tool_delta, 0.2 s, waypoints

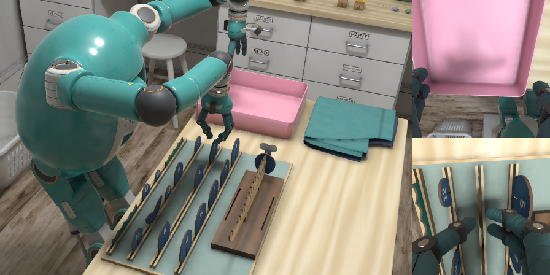R 63 956 1405, 0 100 1, 95 1 -32, 13, tips 0 -15 145, 12 14 147, -12 15 147. L 128 873 1728, 1 100 0, -34 0 -94, 126, tips 0 75 145, 12 -74 147, -12 -74 147. Base. Camera 1062, 2 57 82, 100 -4 0

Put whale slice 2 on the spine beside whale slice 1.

R500499514500500500494t500504500i500496500m500495500 L500500500 B500500500
